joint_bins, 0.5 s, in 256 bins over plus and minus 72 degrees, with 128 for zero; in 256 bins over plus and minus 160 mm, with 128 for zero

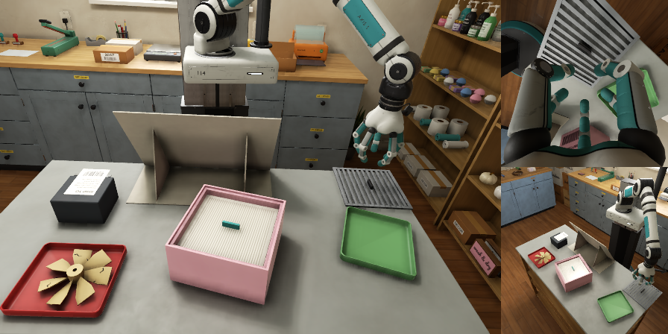R joints -45 48 81 1 52 73, 504 444 138, -2 0 -100, 88 -47 -1, 60, tips 0 -38 147, 36 -12 147, 22 31 146, -22 31 146, -36 -11 146. Torso joints 804. Base. Camera 1216 -32 599, -82 13 -56, 13 99 5

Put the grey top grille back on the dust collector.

122 144 121 126 118 106 97 128 128 128 128 128 128 128 128 128 128 128 128 128 128 128 128 128 128 128
